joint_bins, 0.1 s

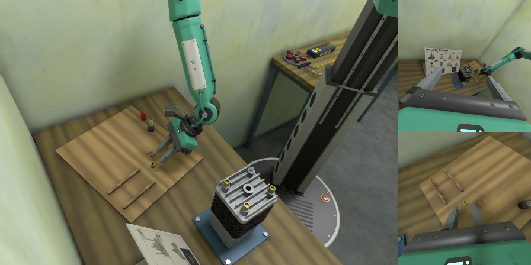R joints 29 63 -95 90 -1 -57 -41, 382 -558 64, 38 -51 -77, -80 -60 0, 30. L joints 26 33 -21 112 -88 66 -24, 556 101 521, 18 -92 -34, -91 -29 29, 110. Torso joints 933. Camera 889 -359 754, -68 -12 -72, -29 95 11

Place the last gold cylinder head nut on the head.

128 127 128 125 128 130 128 71 128 128 128 128 128 128 128 255 128
